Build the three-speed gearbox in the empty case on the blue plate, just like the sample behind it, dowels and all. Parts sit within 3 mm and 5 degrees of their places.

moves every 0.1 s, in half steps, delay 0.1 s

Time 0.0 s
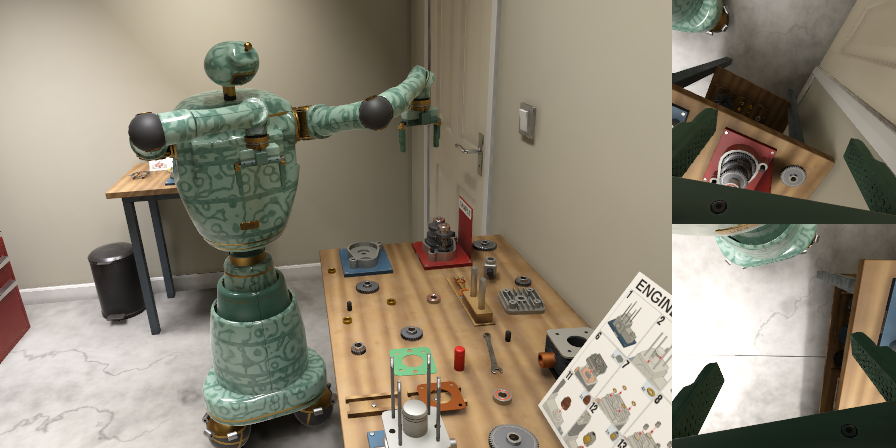C522 R445610609499600500594501534110e389554564 L567601677500600500594500534110e528560617

hold
R499500502
R499498502504504499500
R500496506512508502500
R501496509518514502500e490514493 L497498501
R503494511527518502500e481522488
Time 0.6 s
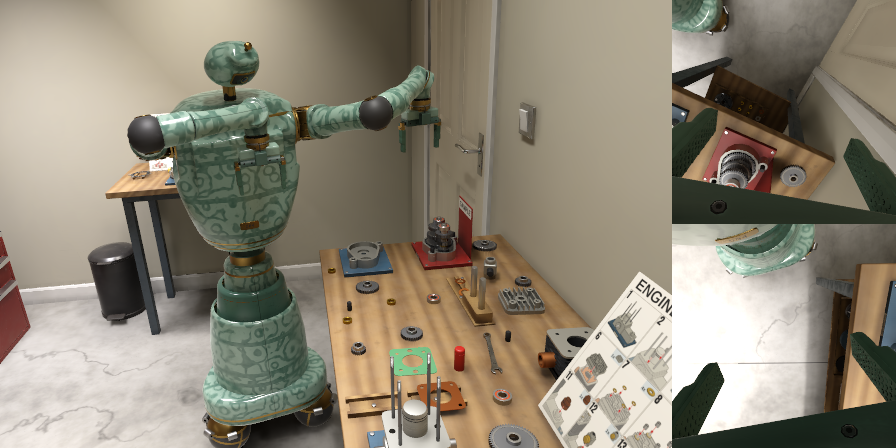C522 R445610610498600506595500530110e388555563 L567601677500600500594500534110e528560617

R504488514533524502500e479528487
R505484516541526502500e473534485
R509482518546530502500e473534487
R510476520549532503500e470534489
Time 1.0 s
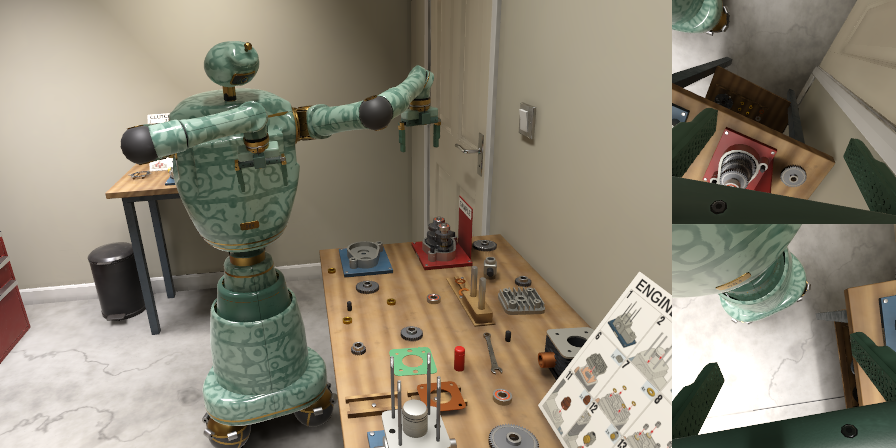C522 R446607613500595532599496512110e384561561 L567601677500600500594500534110e528560617

R514468521552532502500e468530490
R518464522552532500500e467522492
R523458526552534500500e469518492
R530450526552536500500e468508494
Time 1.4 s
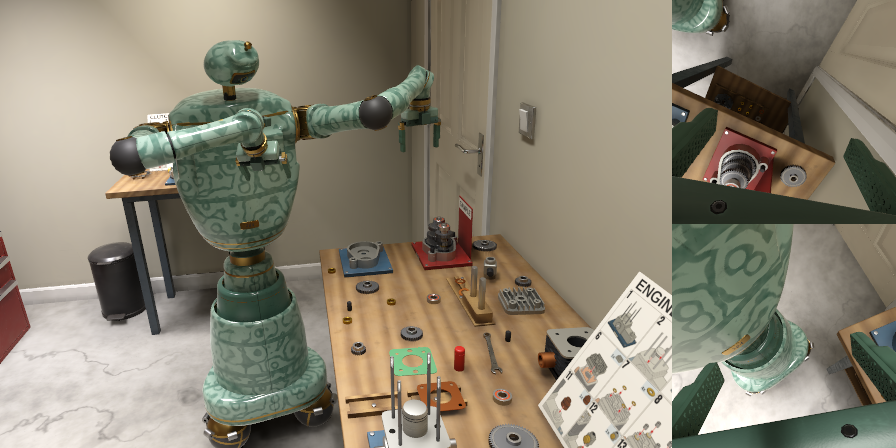C522 R449601617511577563599498486110e377567558 L567601677500600500594500534110e528560617

R535444523552538500500e470502495
R540440519554542500500e470494497
R546438508556548503500e467488498
R553436491555554507500e471488499
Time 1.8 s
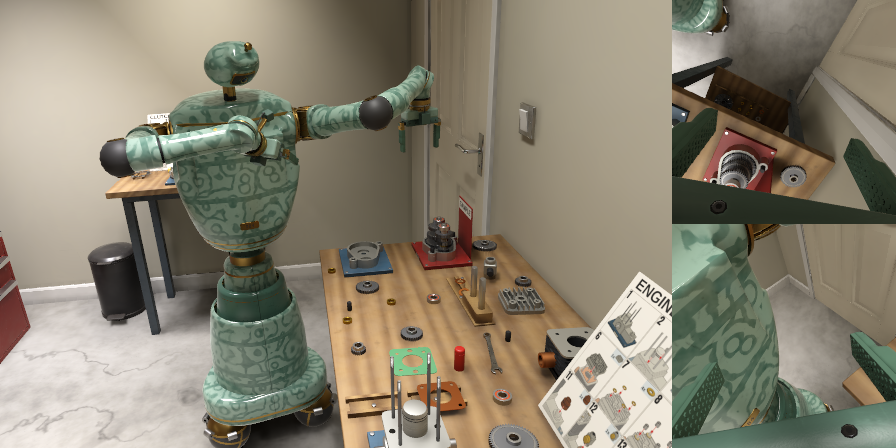C522 R458589622532548582590510459110e371567557 L567601677500600500594500534110e528560617

R558440474556558509500e473488500
R562448450558564514500e470486501
R561460425559570518500e468484503
R555476404558576522500e465480504
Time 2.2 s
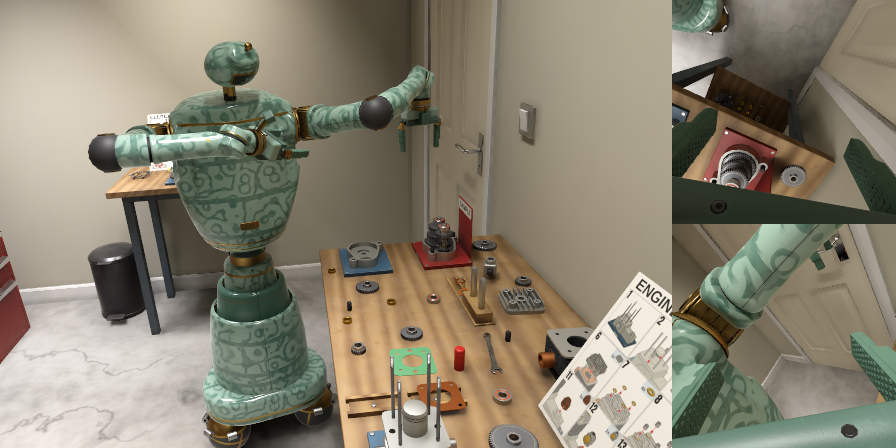C522 R470577614565520574563540434110e365564557 L567601677500600500594500534110e528560617

R547496383557580526500e465482504
R530520369553582531500
R511544359552582535500
R487564355551582537500e467486506
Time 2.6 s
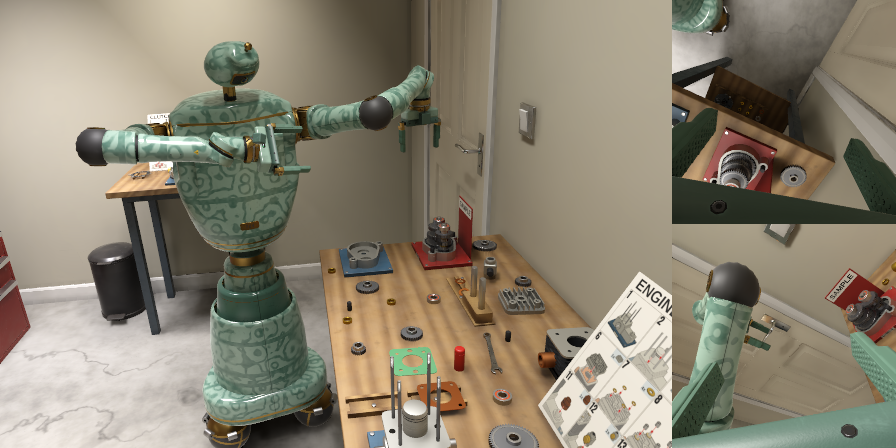C522 R479578588593515532510577436110e358560558 L567601677500600500594500534110e528560617

R460582360548584540500e469488507
R433598372544582545500e470488508
R408606385541580549500e468482509
R388606408539574550500e470484509
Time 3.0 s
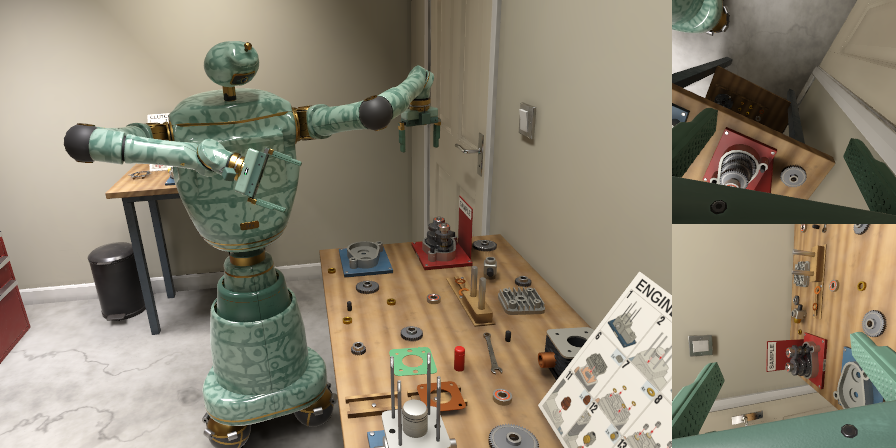C522 R470596559590542485456587478110e351557559 L567601677500600500594500534110e528560617

R375602432536570551500e474484509
R363596455534566551500e479486508
R357586476533564550500e477488507
R358572493531558547500e479490508 Le500500500
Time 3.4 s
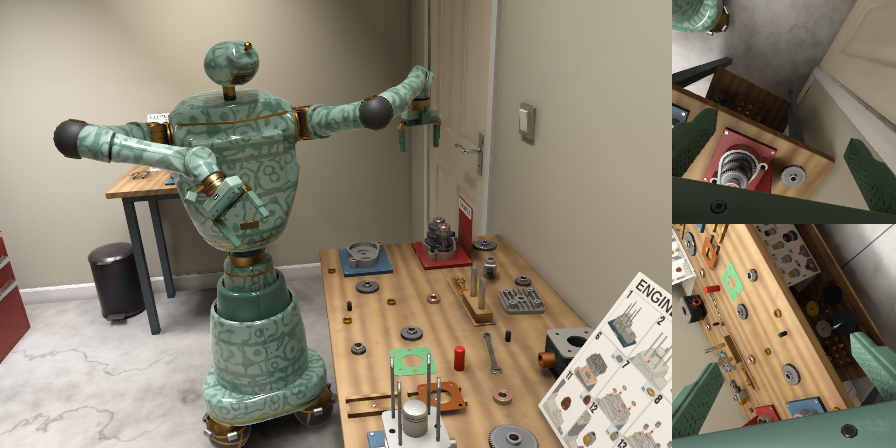C522 R443618546554576463429565529110e345555561 L567601677500600500594500534110e528560617

R365558510528552544500e482492509
R374544521527546542500e483494507 Le500498500
R385530527524542539500e485492508
R396520532520538536500e487494507
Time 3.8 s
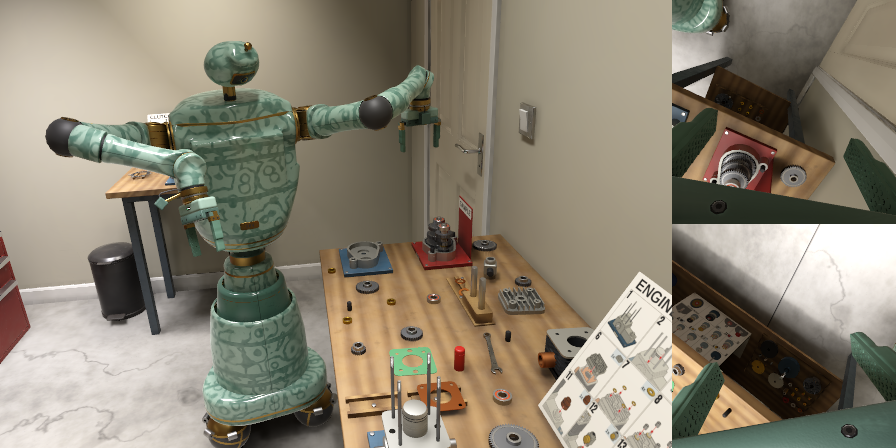C522 R415629548514594468432532566110e339554563 L567601677500600500594500534110e528560617

R410512533517532533500e488498505
R423508531514528528500e492500504
R437504528511522524500e491498503
R450500524509516519500e495498503
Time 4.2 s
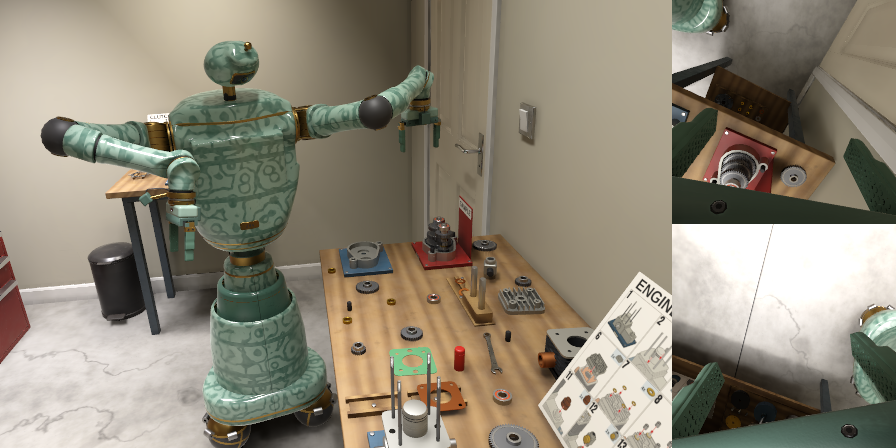C522 R397632554487597480444510583110e336554565 L567601677500600500594500534110e528559617

R463498518508512515500e499498502
R475498513505508510500e499494502
R487498508503504505500e497498501
R495498503
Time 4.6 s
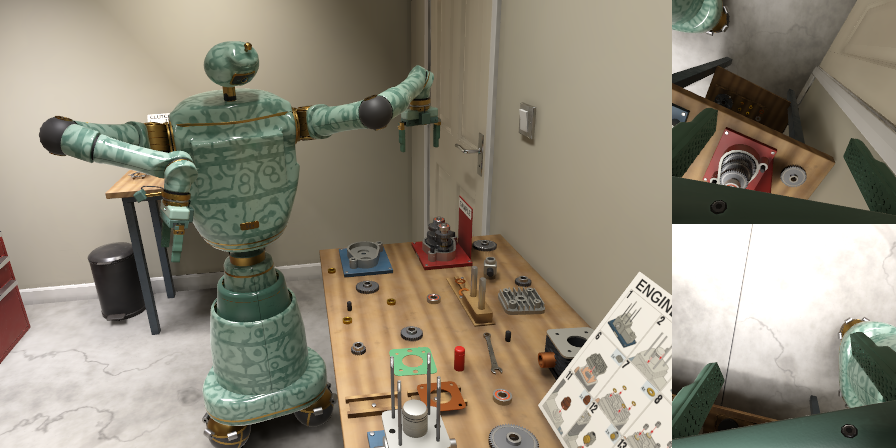C522 R389632558477596486451501587110e335553565 L567601677500600500594500534110e528559617

hold
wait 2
L499500504
L494498519506498502500e509512505
L484496543513494506500e518524510
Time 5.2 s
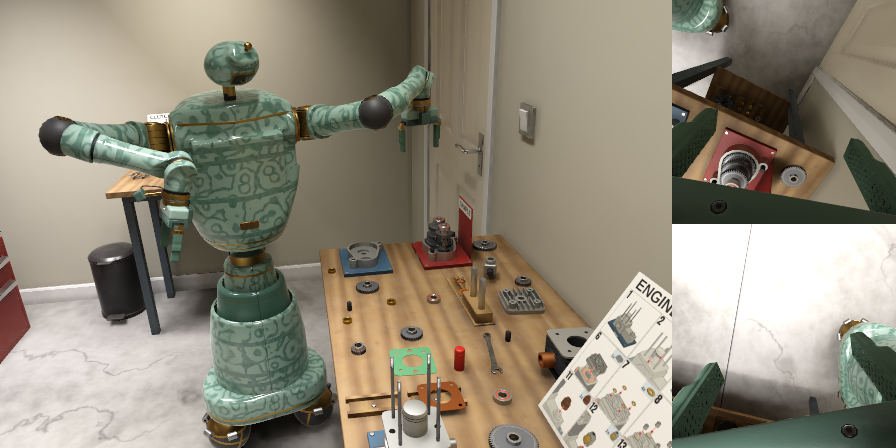C522 R389632558476596486451501587110e334553565 L567601677500600500594500534110e528559617

L472492569520488510500e529536520
L459484592527484513500e539552529
L443470610535478515500e546566540
L425450619542474519500e552574554
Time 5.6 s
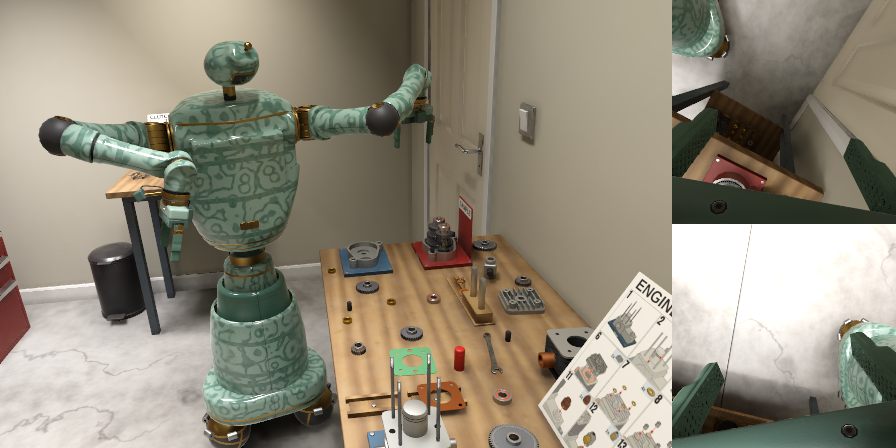C522 R389632558477596486451501587110e334553565 L561599690493599514591501541110e533567621

L409430616548470521500e552576569
L394406605552464521500e553578586
L385384581555458519500e550574602
L381370547557456518500e544564614
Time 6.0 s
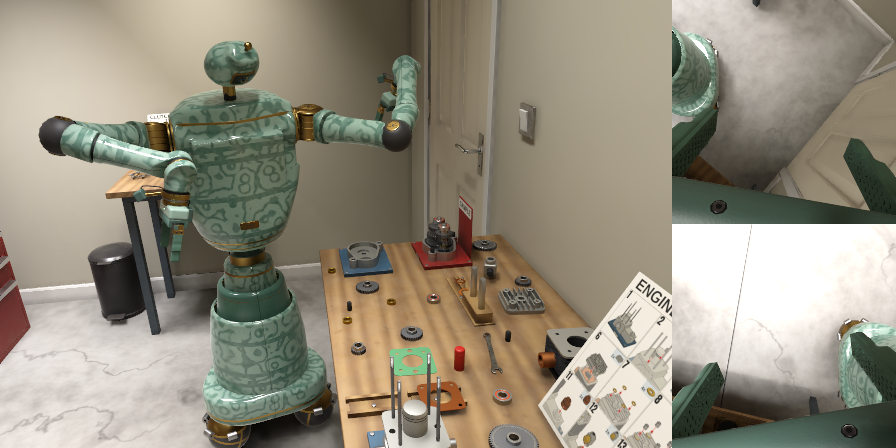C522 R389632558477596486451501587110e334553565 L542585714473587541580496560110e545582635

L377362512558452514500e537550623
L381366473560450508500e530530631
L391382439558452501500e522512631
L404404411558454495500e514490624
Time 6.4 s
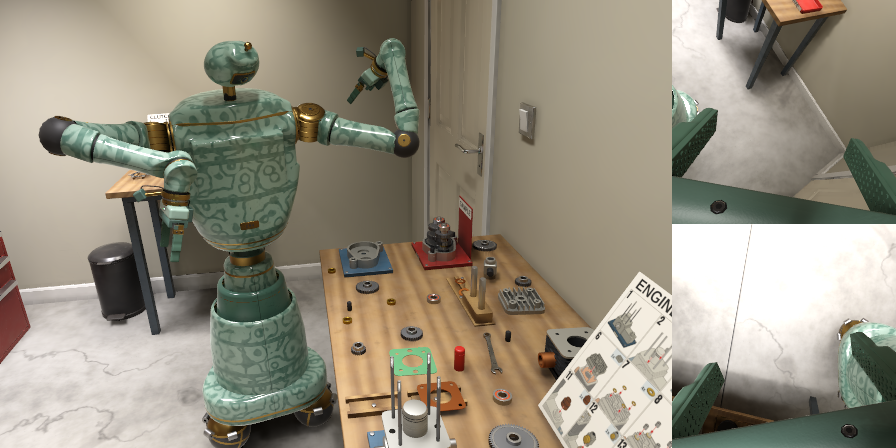C522 R389632558477596486451501587110e334553565 L517557717448562559557473578110e552592661

L418430395555458490500e508472609
L430458388555464486500e502456599
L446484391552470483500e499448584
L458502401548476481500e497442564
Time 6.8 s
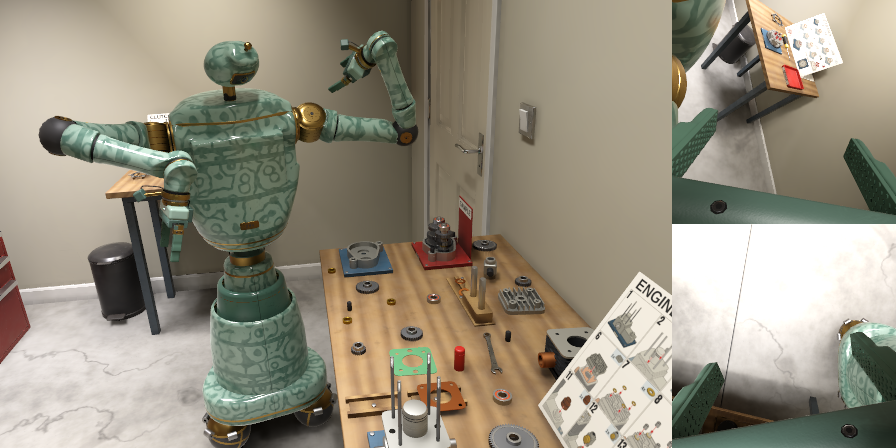C522 R389632558477596486451501587110e334553565 L500542696434540563531438572110e554587684

L469516417542482480500e495438542
L477524434537486482500e497442530
L484526449530490484500
L491522462523494486500
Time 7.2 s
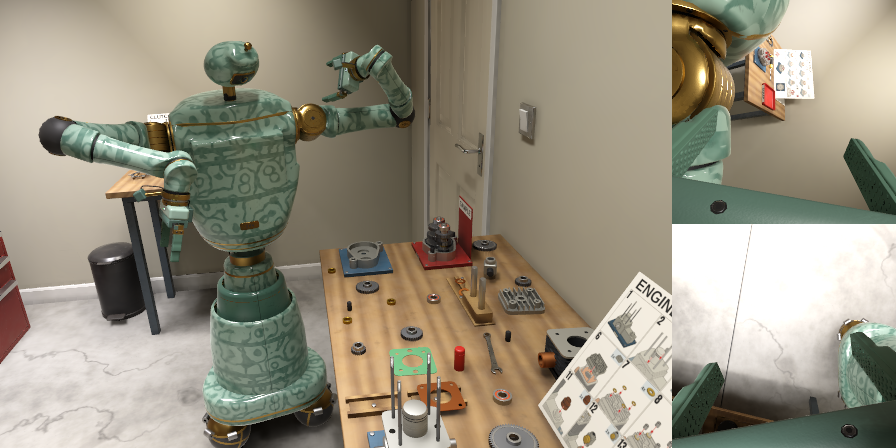C522 R389632558477596486451501587110e334554565 L493545678430529565512415551110e553574695

L495516477516496490500
L497510491508496496500
L499504497503498499500
hold
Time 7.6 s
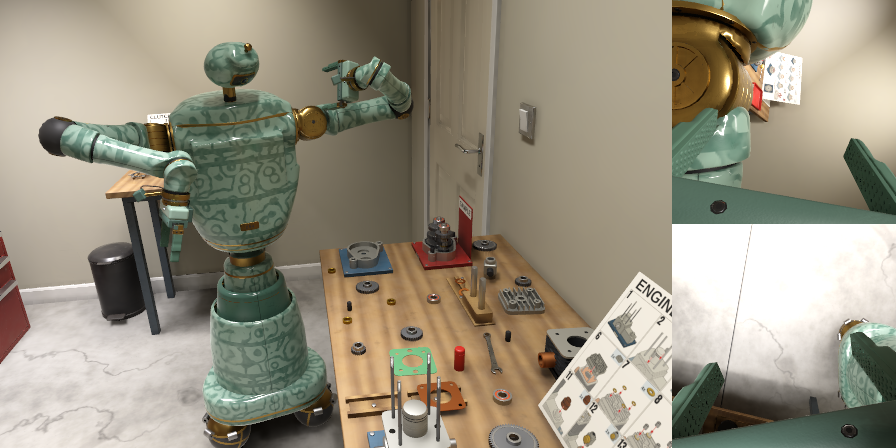C522 R389632558477596486451501587110e334554565 L492549672429525566505408539110e553568696

hold
hold
hold
L500500500
L499502497498498499500
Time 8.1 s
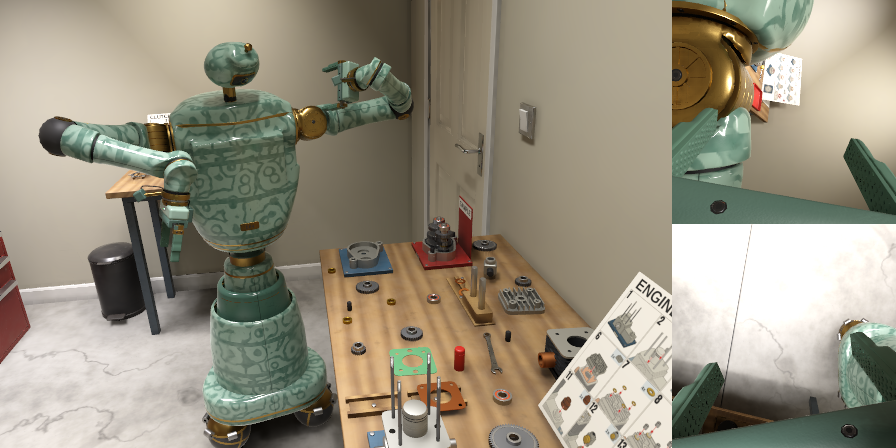C522 R389632558477596486451501587110e334554565 L492549672429525566504408539110e553568696

L501510490499494497500
L502518480499490496500
L503528470499486491500
L504538459497480489500
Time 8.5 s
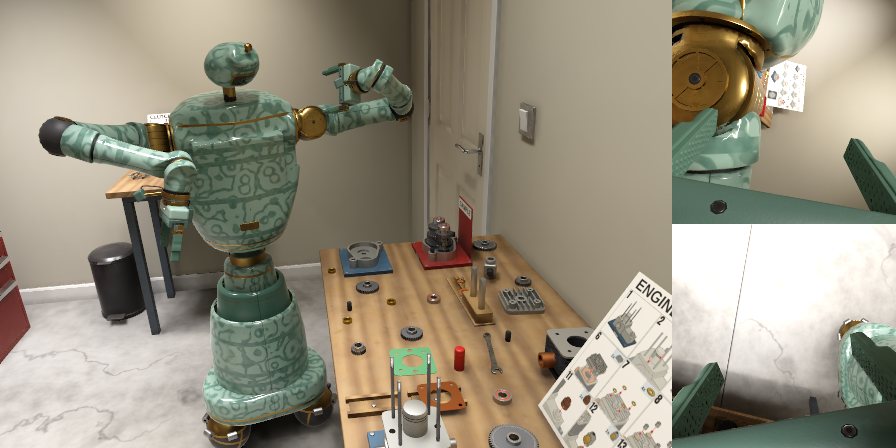C522 R389632558477596486451501587110e334554565 L492552669427527562500408540110e553570696

L506546447498476487500
L508554435498472485500
L507562423500468481500
L507570412500466479500
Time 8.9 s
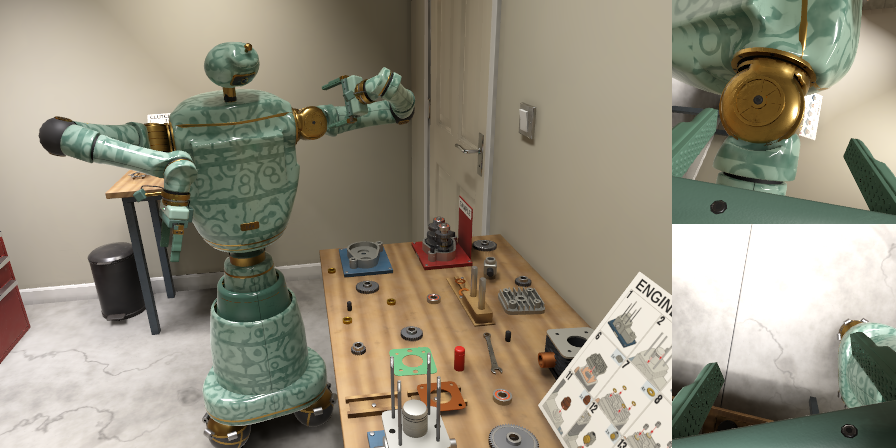C522 R389632558477596486451501587110e334554565 L494563656420535548484409539110e553572695

L506578401501466475500
L505584390502464473500
L503586384503464470500e492420445
L503590377504462466500
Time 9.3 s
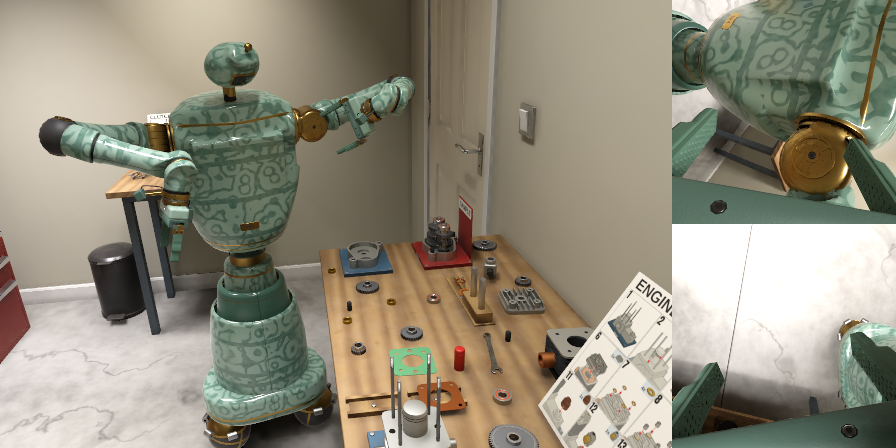C522 R389632558476596486451501587110e334554565 L496580635418549528459414530110e551555693

L503592375503464463500e493454414
L501592375502464461500
L503588377499464458500e485474407
L508582381496466453500e484486411
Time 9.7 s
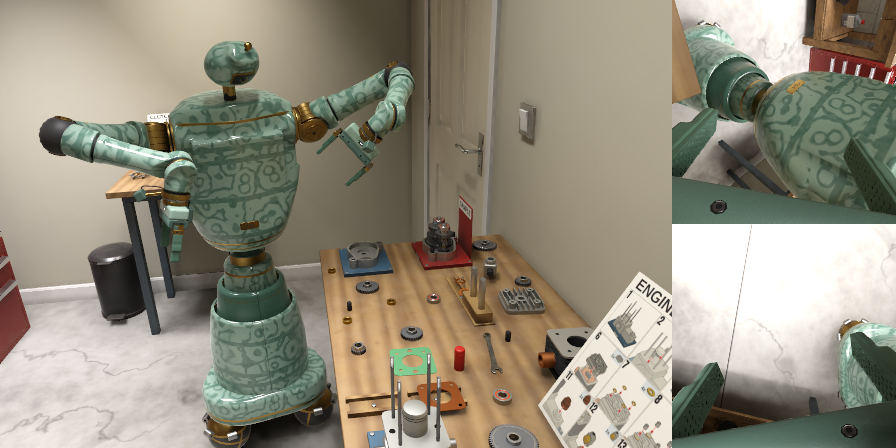C522 R389632558476596486451501587110e334553565 L497599609429569512432428513110e549543674

L514574387492468451500
L523564394490472453500e476488423
L529554400487474454500e481502433
L534542410483476455500
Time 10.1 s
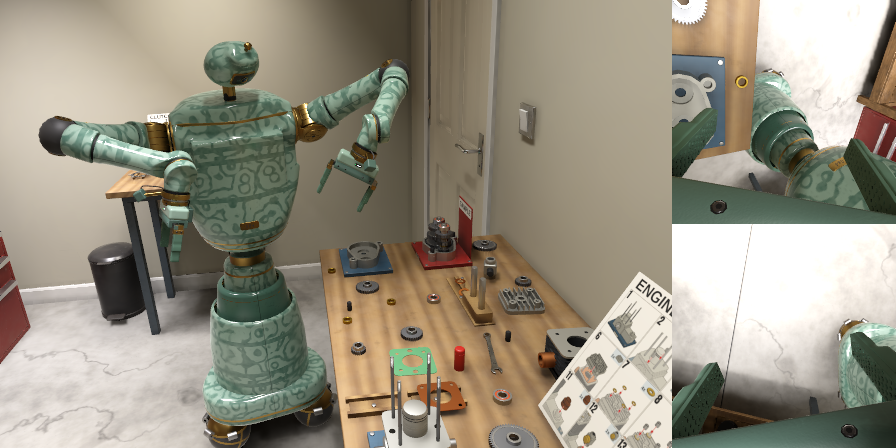C522 R389632558476596486451501587110e334553565 L501614585456590496410456499110e544539655

L538530418483480455500e469484446
L540518427482484459500
L539510437482486463500e477492466
L536502451484488470500
